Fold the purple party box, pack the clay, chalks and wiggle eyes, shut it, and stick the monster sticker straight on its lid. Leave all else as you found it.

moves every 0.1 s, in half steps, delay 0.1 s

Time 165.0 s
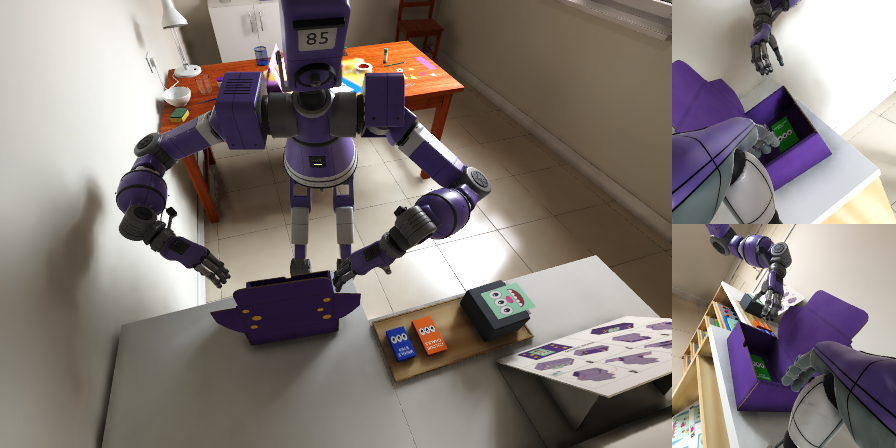C548 R417682370531594486586466461077t515501624i521593625m504593625r487594622e363645454 L517680366500600499598500519096t516523617i521384618m504384620r488383616e591650418

hold
L508500496t499499501i500503502m500503502r500503502
L544500470500496500500t499493504i500509505m500509505r500509505
L580500442500494500500t499489506i500512507m500512506r500513505
L599502429500492500500t499490505i500512505m500513503r500513504
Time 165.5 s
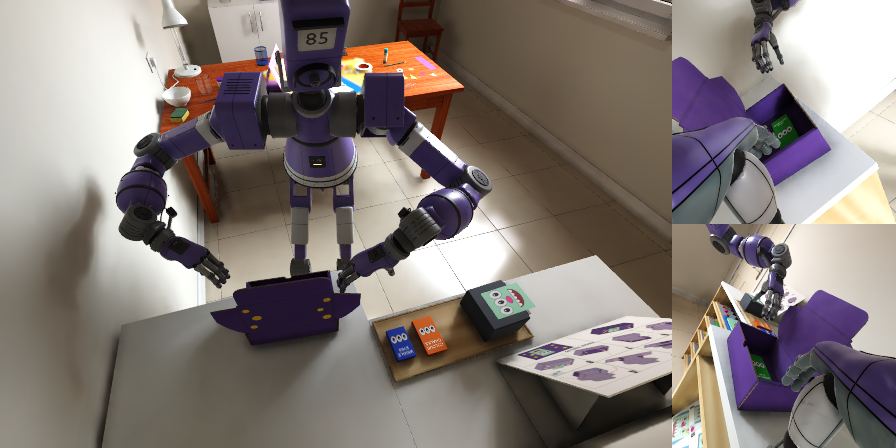C548 R416682370531594486586466461077t515501624i521593625m504593625r487594622e363644454 L521680363500600500598500520096t516521618i521387620m504387622r488386618e592650419

L602502429500492500500t500491504i500511503m500512501r500510502
L598504431500494500500t500489502i500508501m500512500r500511501
L593506434500494500500t500489501i500510500m500511500r500511500
L578518448500494497500t500489500i500505500m500505500r500504500
L563534465t500496500i500505500m500503500r500504500
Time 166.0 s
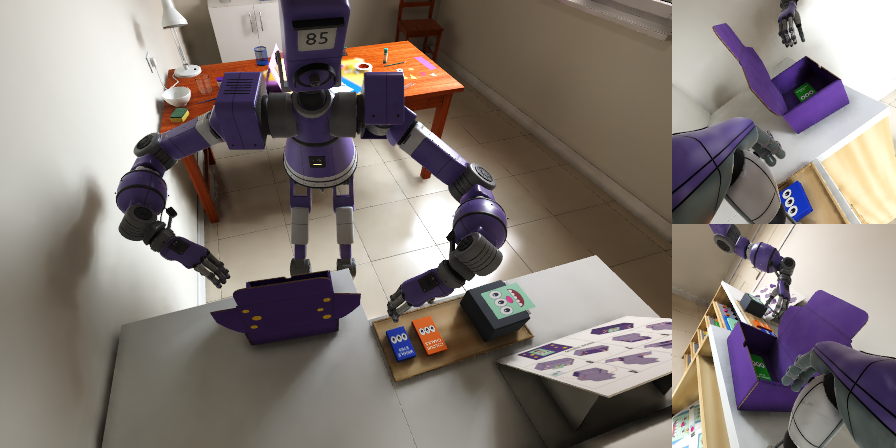C548 R416682369531594486586466461077t515501624i521593625m504593625r487594622e363644454 L548681344499600501597501526083t515504625i521405625m504407625r488406622e592646416

L544548480t500495500i500503500
L532552491t500495500i500504500m500503500e497506500
L518536496t500498500i500501500m500501500
hold
Lt500501500
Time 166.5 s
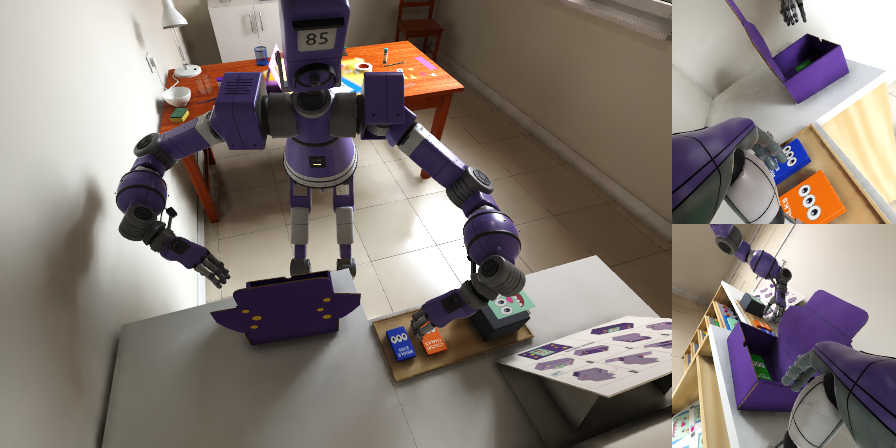C548 R416682369531594486586466461077t515501624i521593625m504593625r487594622e363645454 L560692339500600500596500527070t515495624i521411625m504411625r488409622e590647414

hold
L500504500
L500522500
L500540500
L500544500
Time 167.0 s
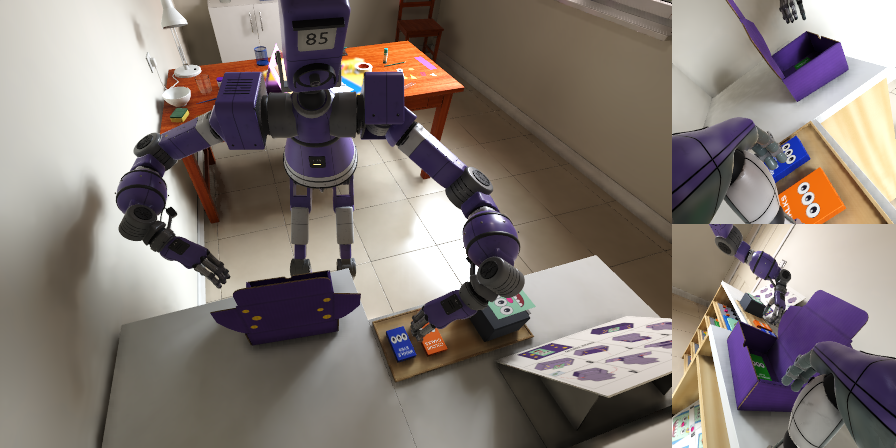C548 R416682369531594486586466461077t515501624i521593625m504593625r487594622e363644454 L560694339500600500596500527071t515496624i521410625m504410625r488409622e590648414

L500542500
L500534500
L499530502
L500518500
hold
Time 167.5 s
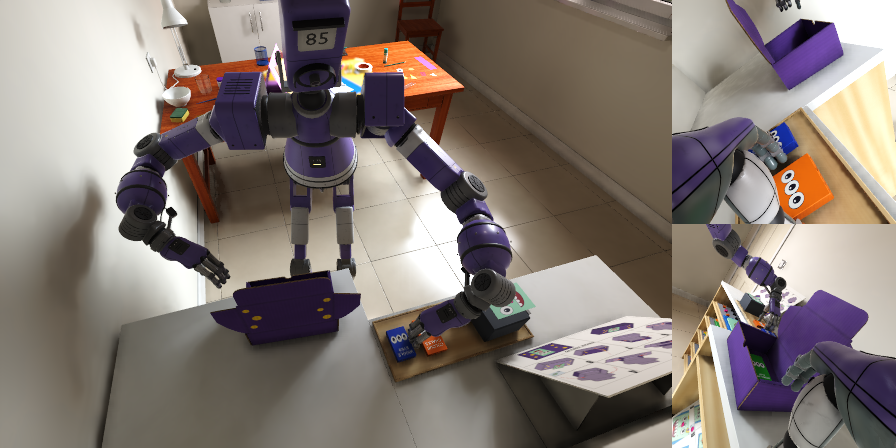C548 R416682369531594486586466461077t515501624i521593625m504593625r487594622e363644454 L559705339500600500596500527071t515496624i521410625m504410625r488409622e587652415

hold
hold
Lt500495500i500505500m500505500r500504500
hold
Lt500495500i500505500m500505500r500504500
Lt500495500i500505500m500505500r500504500
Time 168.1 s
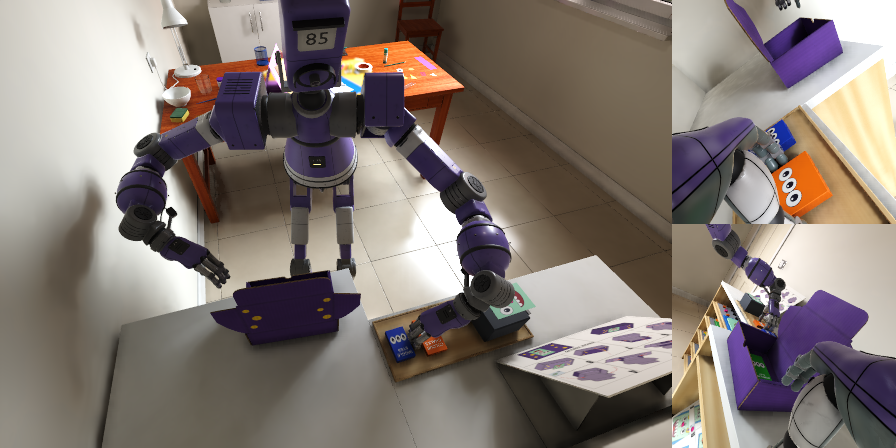C548 R416682369531594486586466461077t515501624i521593625m504593625r487594622e363645454 L560705339500600500596500527063t515492624i521414625m504414625r488413622e587652415

Lt500496500i500505500m500505500r500504500
Lt500496500i500505500m500505500r500505500
Lt500496500i500505500m500505500r500505500
Lt500496500i500505500m500505500r500505500
Lt500501500i500505500m500499500r500505500
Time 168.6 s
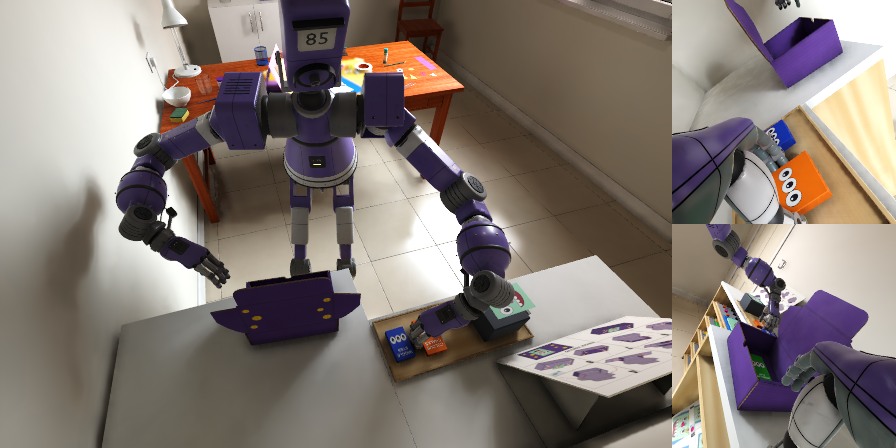C548 R416682369531594486586466461077t515501624i521593625m504593625r487594622e363645454 L560705339500600500596500527053t515488624i521420625m504420625r488420622e587652415

Lt500489499i500505500m500502500r500505500
Lt501476496i500511498m500505499
Lt502465492i500516497m500509498r500504499
L500484500t502468493r500505499
L500452500t501467492i499519496m500511498
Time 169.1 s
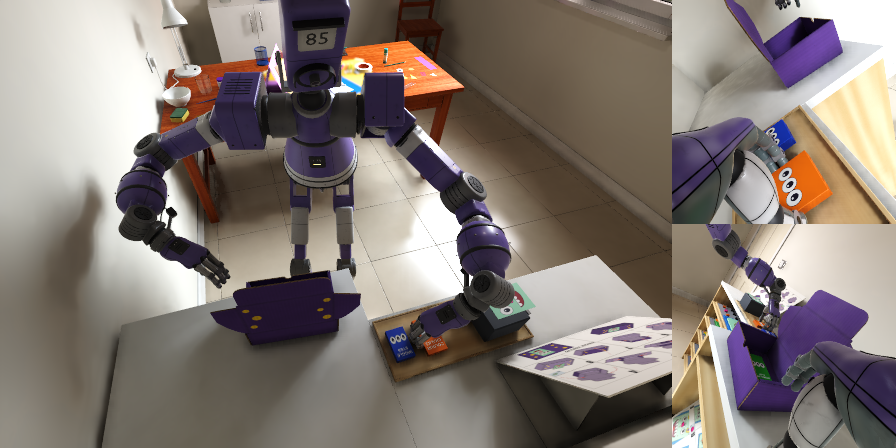C548 R416682369531594486586466461077t515501624i521593625m504593625r487594622e363645454 L560705339500600500596500527049t516486624i521422625m504421625r488422622e587652415

L495426504
L486418512m500510498
L470432530500502500500
L445454554502504501500e529486531
L425474572502506501500
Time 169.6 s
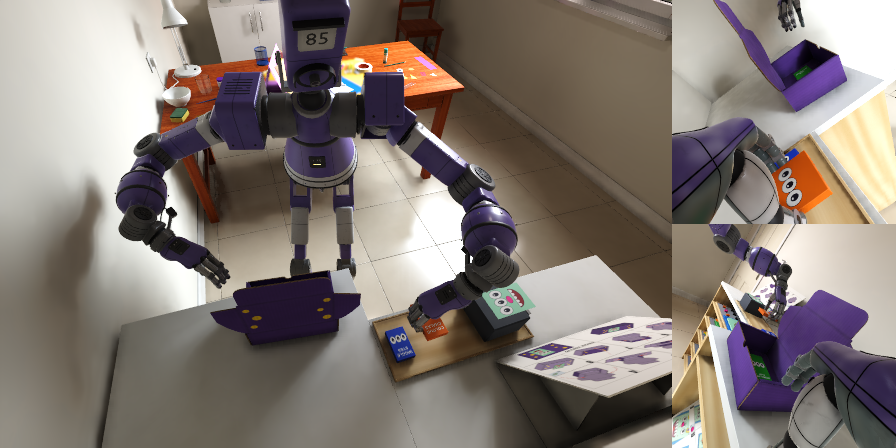C548 R416682369531594486586466461077t515501624i521593625m504593625r487594622e363645454 L554687344501600500596499526049t516486624i520422625m504422625r487423622e592647417

L415482582502508501500
L410486583500508503500
L410490573500508503500
L401492554
L393496523502504501500
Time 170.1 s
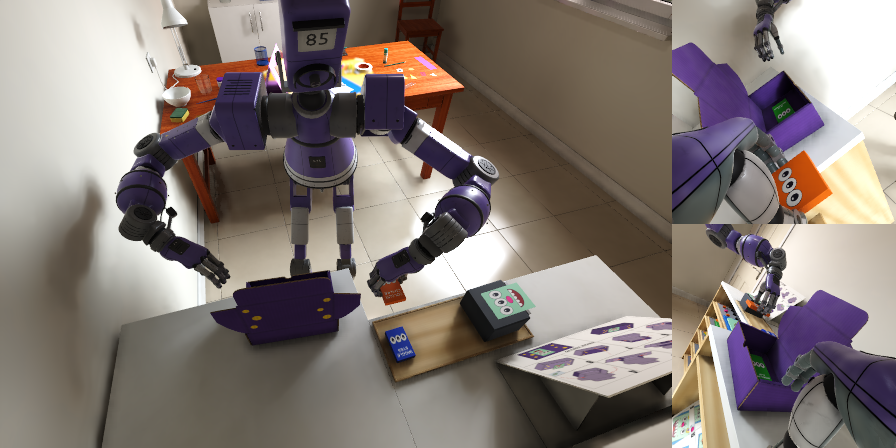C548 R416682369531594486586466461077t515501624i521593625m504593625r487594622e363645454 L533683363501600500598499520049t516486624i520422625m504422625r487423622e597647425

L391500497
L386500483t499467492
L387500479
L385502480
L387502482
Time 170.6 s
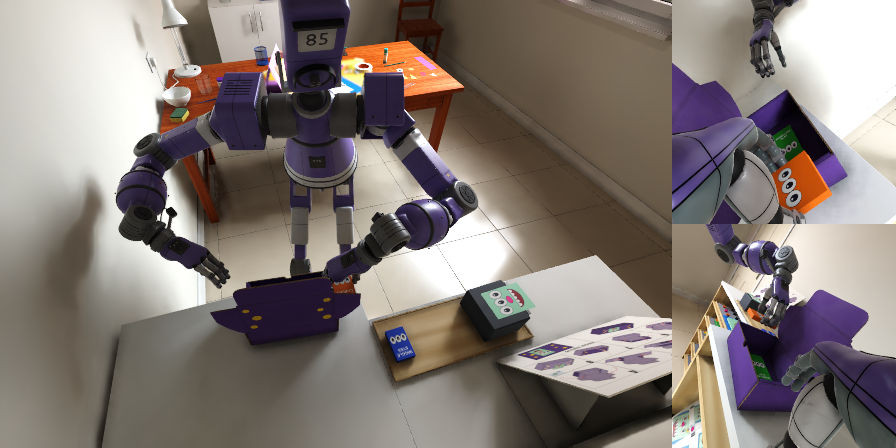C548 R416682369531594486586466461077t515501624i521593625m504593625r487594622e363645454 L503683363500600501598499519049t515486624i520422625m504422625r487423622e581655410

L391502480e417506447
L391506477
L398510477
L426510483
L465504490
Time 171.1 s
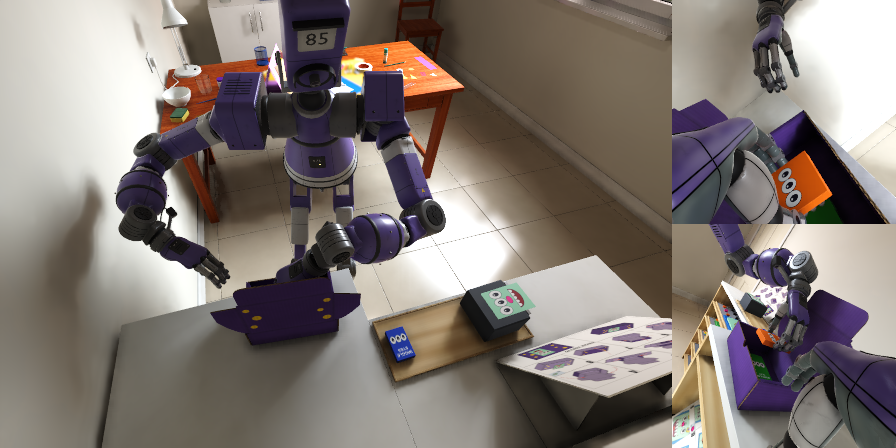C548 R416682369531594486586466461077t515501624i521593625m504593625r487594622e363644454 L470684357501600501598499518049t515486624i520422625m504422625r487422622e557658395

hold
hold
hold
hold
L502532501
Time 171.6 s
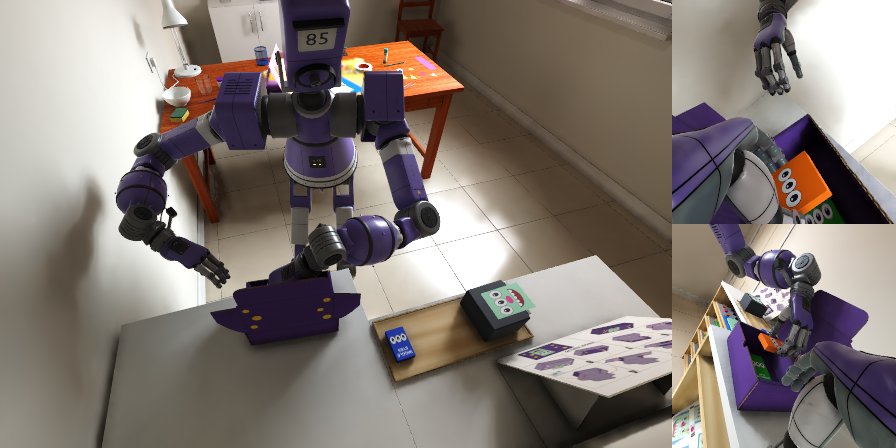C548 R416682369531594486586466461077t515501624i521593625m504593625r487594622e363645454 L468685356500600501598500519049t515486624i520422625m504422625r487422622e553658394

L502564501
L502564501
L500552500
L500542500
L499530502
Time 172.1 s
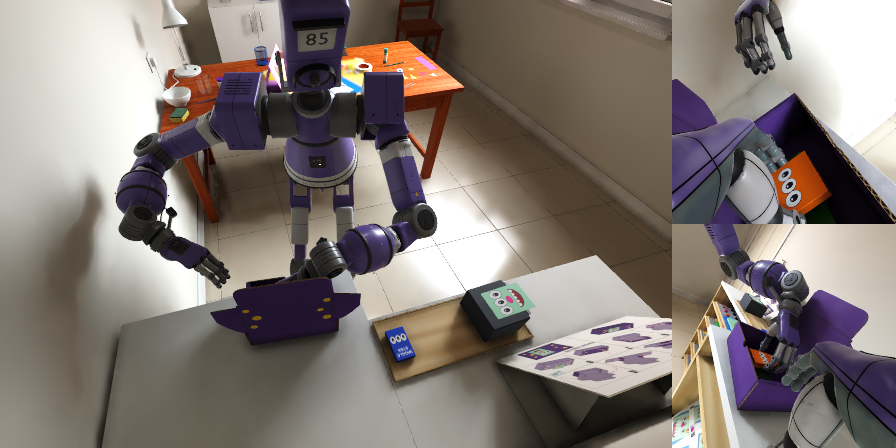C548 R416682369531594486586466461077t515501624i521593625m504593625r487594622e363645454 L468699356500600501598500519049t515486624i520422625m504422625r487422622e553663398

L500516500
L500504500
hold
L500500500
Lt500475495i500514498m501507498r500504499
Lt500491499i500505499m500503499r500501500
Lt500501500i500499500m500499500r500499500
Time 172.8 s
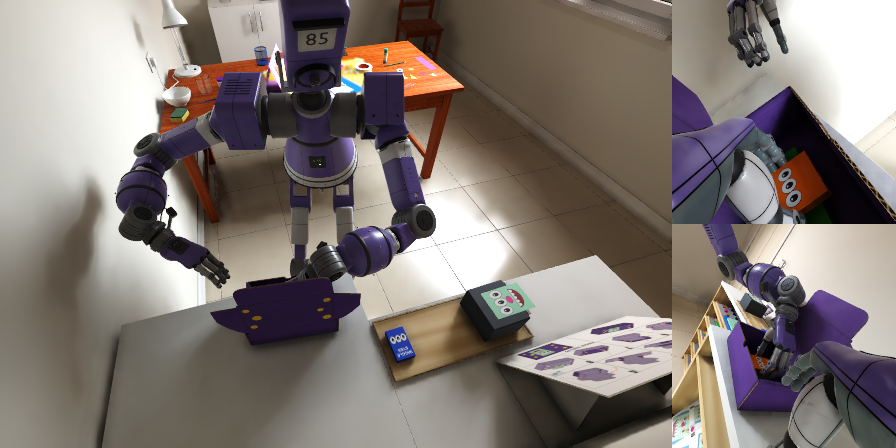C548 R416682369531594486586466461077t515501624i521593625m504593625r487594622e363645454 L468702356500600501598500519049t515486624i520422625m504422625r487422622e553665399

Lt500501500i500499500m500499500r500499500
Lt500501500i500498500m500498500r500498500
Lt500501500i500498500m500497500r500497500
Lt500505500i500494500m500495500r500494500
Lt500507500i500492500m500493500r500492500
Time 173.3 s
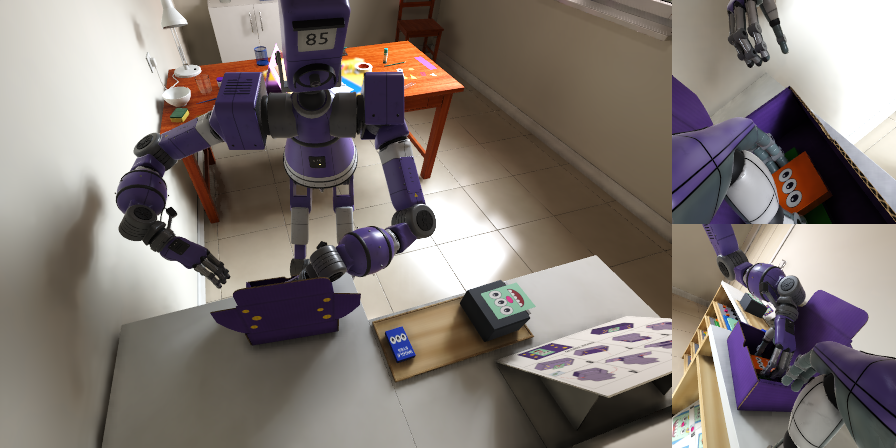C548 R416682369531594486586466461077t515501624i521593625m504593625r487594622e363645454 L468702356500600501598500519056t515489624i520419625m504419625r487419622e553665399

Lt500505500i500495500
Lt500502500
Lt500499500i501500500
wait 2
L500466500
L503430500
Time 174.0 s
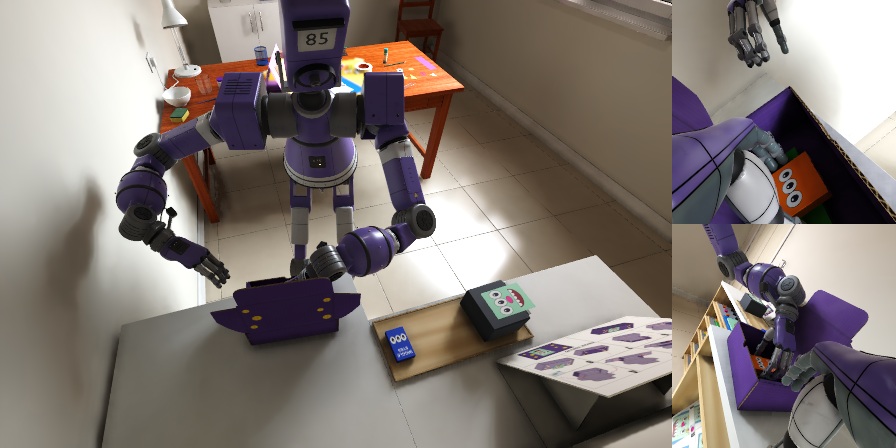C548 R416682369531594486586466461077t515501624i521593625m504593625r487594622e363645454 L468702356500600500598500519066t515494624i521413625m504413625r487412622e553665399

L518420503
L540428507
L575448513
L603468519
L619486523
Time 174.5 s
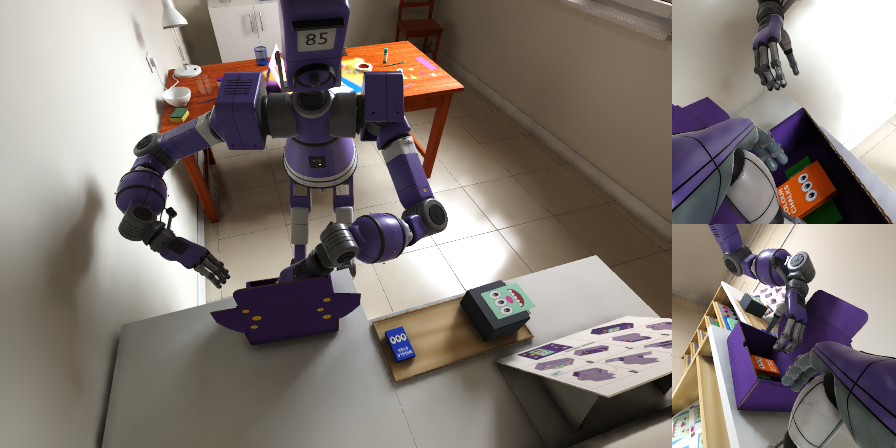C548 R416682369531594486586466461077t515501624i521593625m504593625r487594622e363645454 L478683357500600500598500519066t515494624i521413625m504413625r487412622e561658397

L627494524e604478561
L630498526
L630498526
L623498516
L613498501501498498500
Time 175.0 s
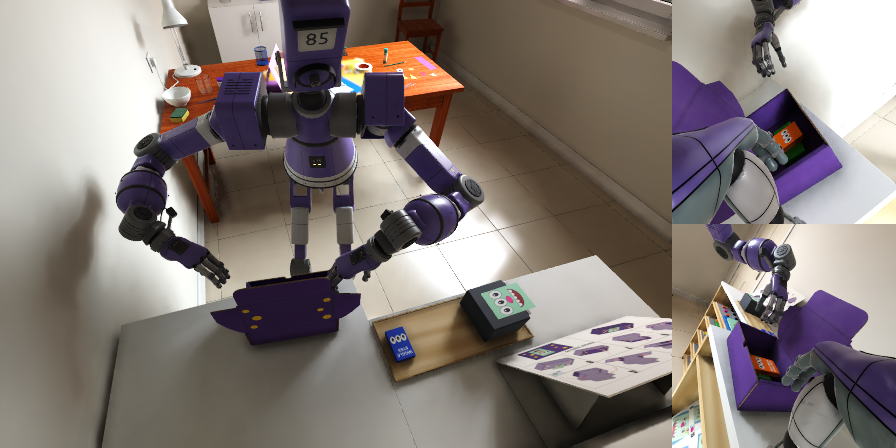C548 R416682369531594486586466461077t515501624i521593625m504593625r487594622e363645454 L512681364500600500598500519066t515494624i521413625m504413625r487412622e587652415

L583500462501494498500
L558502421501492498500
L534504393500490500500
L522506382500490500500
L519518400501492498500
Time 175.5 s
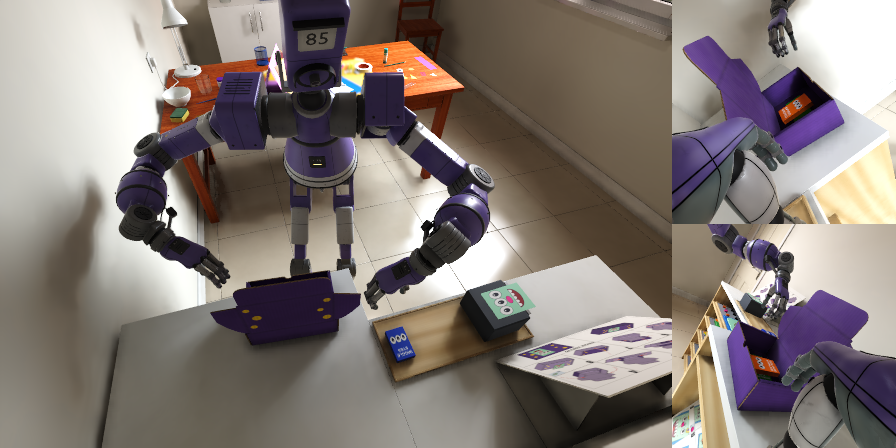C548 R416682370531594486586466461077t515501624i521593625m504593625r487594622e363645454 L532681354500600500597500523066t515494624i521413625m504413625r487412622e590648416

L523532428500492497500
L528550459
L529558481
L516538495
L506512499
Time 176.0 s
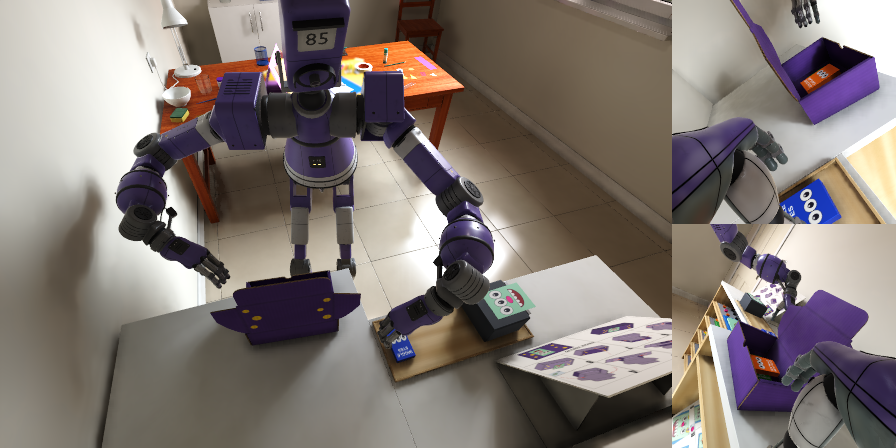C548 R416682369531594486586466461077t515501624i521593625m504593625r487594622e363644454 L539691333500600501596500529066t515494624i521413625m504413625r487412622e582650407

L500502500
hold
L500504500t500498500i500502500m500503500r500502500
L502520501t500495500i500503500m500501500
L503536500t500498500i500502500m500502500
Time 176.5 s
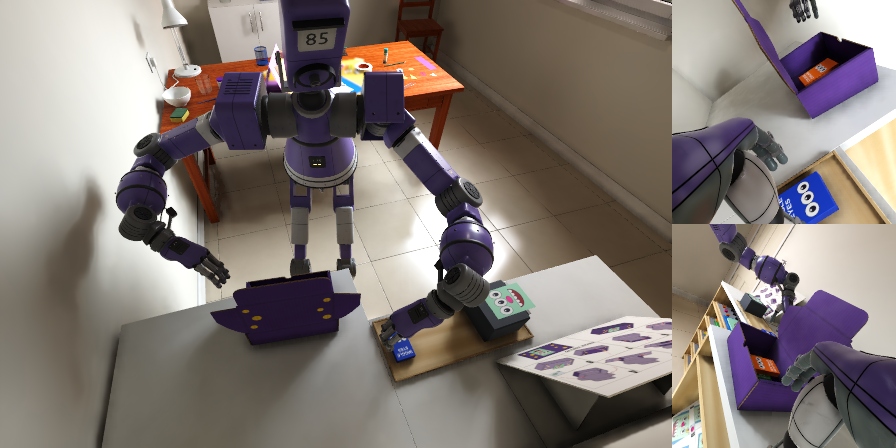C548 R416682369531594486586466461077t515501624i521593625m504593625r487594622e363645454 L540692333500600500596499529066t515494624i521413625m504413625r487412622e582651407

L503542500t500495500i500503500m500502500r500501500
L502538501t500501500i499500500m500501500
L502532501t500501500e499506504
L500528500i500499500
L506518502
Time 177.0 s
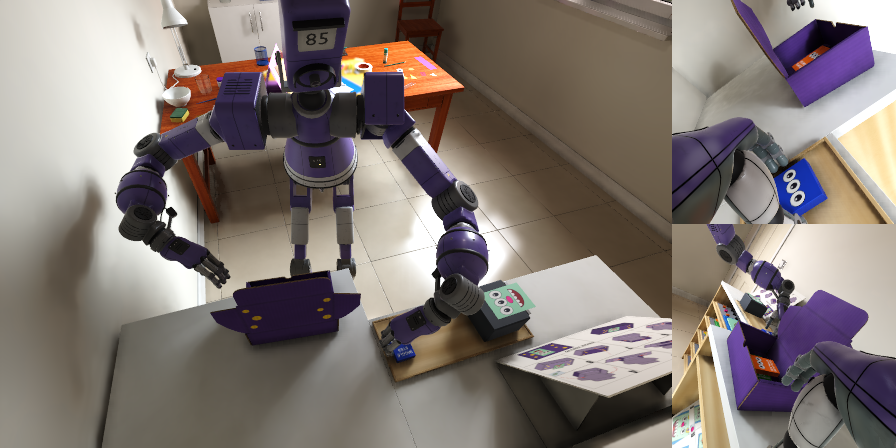C548 R416682369531594486586466461077t515501624i521593625m504593625r487594622e363645454 L541702333500600501596499529060t515490625i521416625m504415625r487414622e580654408

L508512503
hold
L500502500
L498502499
hold
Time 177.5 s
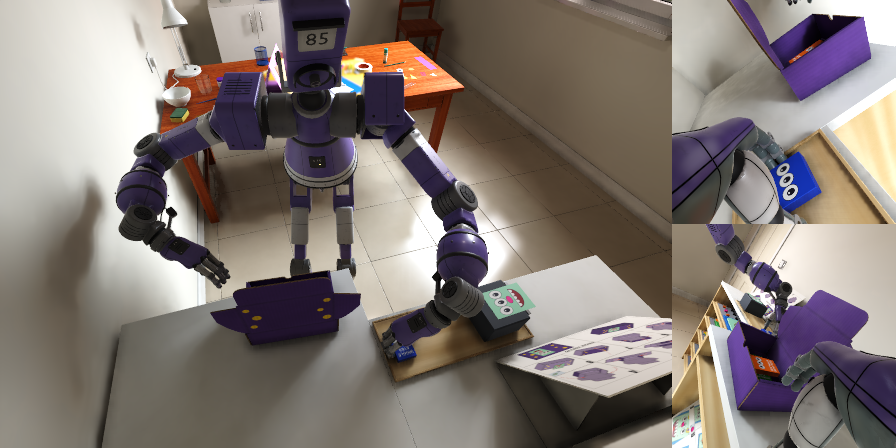C548 R416682369531594486586466461077t515501624i521593625m504593625r487594622e363645454 L542705334500600500596500529061t515491625i521415625m504415625r487414622e580655409

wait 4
L499502502m500499501
hold
L500502500
hold
L500502500500500500500m500498500
Lt500495500i500505500m500505500r500505500
hold
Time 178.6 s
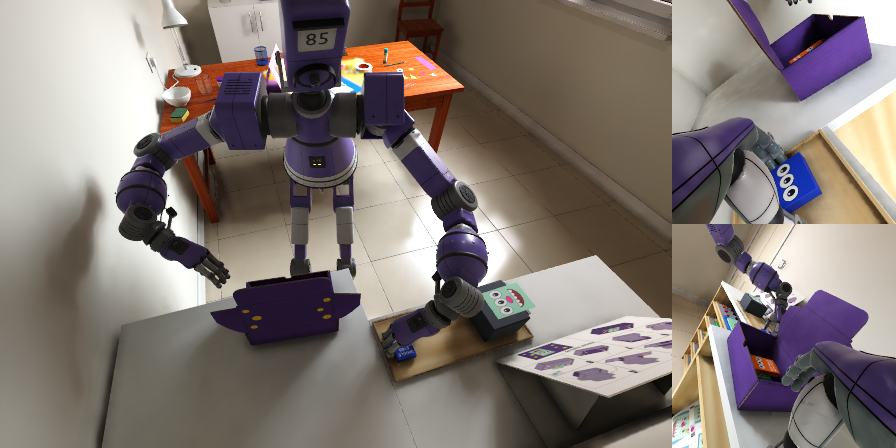C548 R416682369531594486586466461077t515501624i521593625m504593625r487594622e363645454 L541705334500600500596500529061t515491625i521415625m504416625r487414622e580655409

Li500505500r500505500
L500502500t500496500i500505500m500505500r500505500
Lt500496500i500505500m500505500r500505500
Li500505500m500505500r500505500
Lt500501500i500500501m500505500r500506500
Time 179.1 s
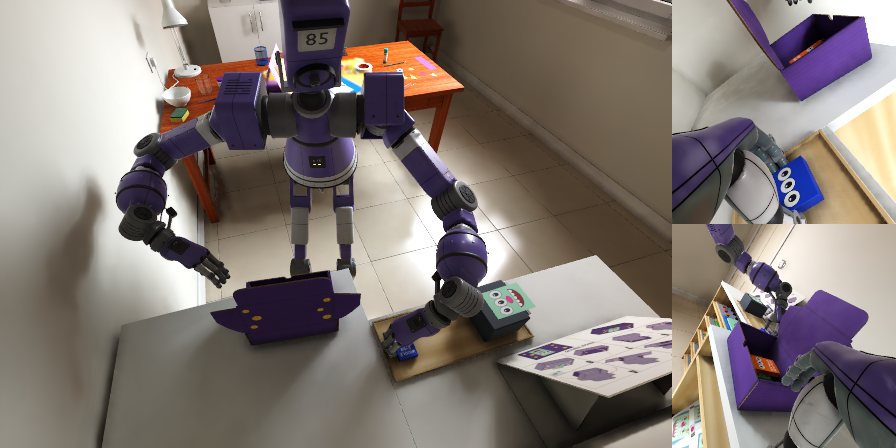C548 R416682369531594486586466461077t515501624i521593625m504593625r487594622e363645454 L541705334500600500596500529048t515486625i521423625m504423625r487423622e580655409

Lt500495500i500502500m500501500r500503500
Lt501482497i500509498m500503499r500503499
Lt502469493i500515497m500506498r501504499
L500484500t502467491i499517496m500508497
L500450500t501467491i499519496m501510498
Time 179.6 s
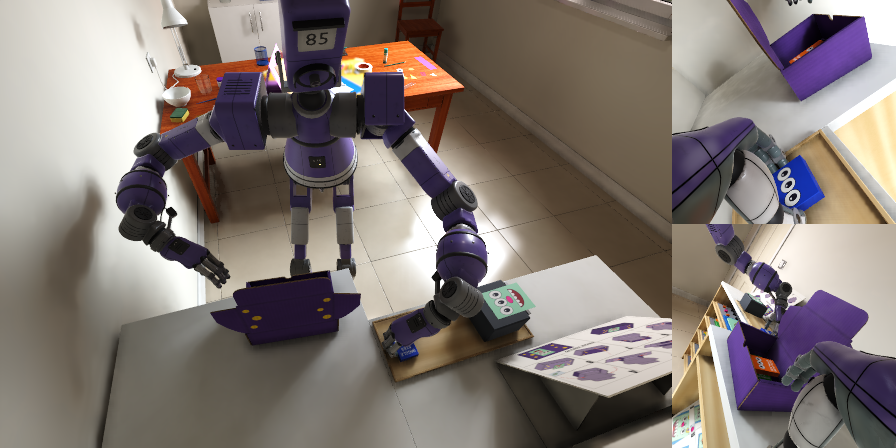C548 R416682369531594486586466461077t515501624i521593625m504593625r487594622e363645454 L541705334500600500596500529044t516483624i521425625m504424625r487425622e580655409

L497422508m501511498r500505499
L492418524500502500500i500520496
L482428551500504500500
L473456584502508501500
L463474607502510501500e549488558
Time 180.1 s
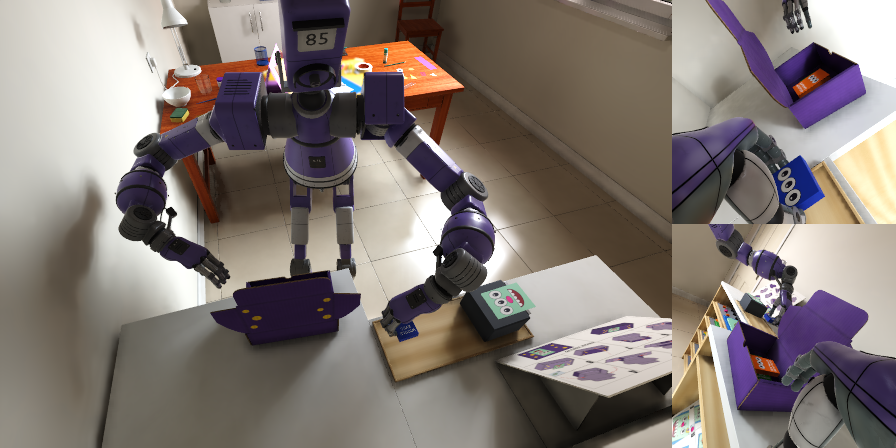C548 R416682369531594486586466461077t515501624i521593625m504593625r487594622e363645454 L538687342501600500596499527043t516483624i521425626m504425625r487425622e586650412

L455482616502512501500
L443488595502510501500
L423492560502506501500
L405498525502504501500
L385500498
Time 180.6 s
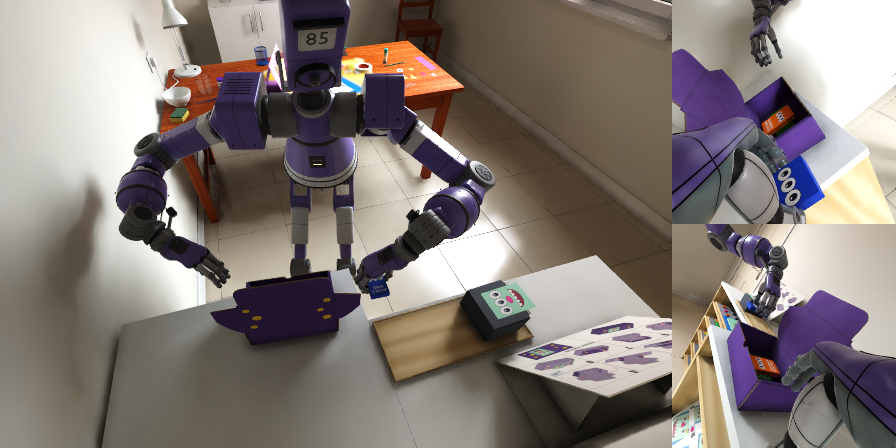C548 R417682370531594486586466461077t515501624i521593625m504593625r487594622e363645454 L522683366501600500598499519043t516483624i521425626m504425625r487425622e594649422

L380502481
L378502477
L378500477
L381502477t499468491m500510497r501505499
L385506478
